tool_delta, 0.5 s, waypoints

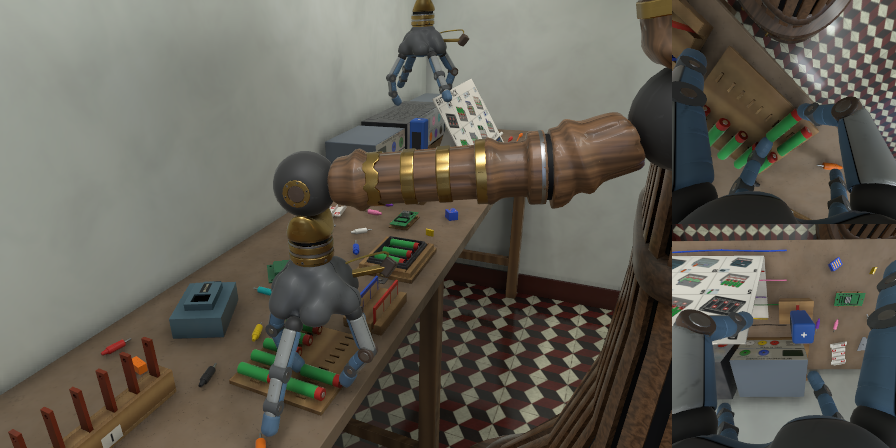R 223 233 1428, 0 100 0, -96 0 -28, 121, tips 0 -70 179, 146 0 158, 0 70 179, -146 0 158. L -47 481 611, 0 100 0, 89 0 -46, 59, tips 0 40 179, 130 0 169, 0 -39 178, -130 0 169. Base. Camera 513, -2 39 92, 100 5 0

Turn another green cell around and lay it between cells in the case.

R500500500500500500499t500500500i500500500m500500500r500500500 L519498466500500515485t500492497i489500506m500511496r512500507 B500500500
